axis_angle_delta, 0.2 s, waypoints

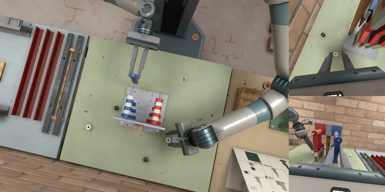R 419 -101 203, 99 -3 -14, -4 -100 -2, 22. L 642 103 78, 18 -35 -92, -89 -46 0, 38. Base. Camera 594 -16 1166, -10 -3 -99, -22 98 -1

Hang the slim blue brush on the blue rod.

right position: 0.9 0.8 0.1; rotation: -0.54 -0.26 0.80 2.1; gripper: 0.0
left position: 1.2 -0.1 -1.9; rotation: 0.29 0.15 0.95 3.4
base: 0.0 0.0 0.0
